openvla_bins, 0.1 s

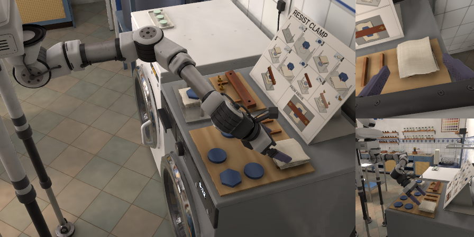R 288 76 1085, 73 35 59, 29 63 -72, 110. Base. Camera 848, -2 -76 -65

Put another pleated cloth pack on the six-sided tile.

132 129 131 128 128 128 255 128 128 128
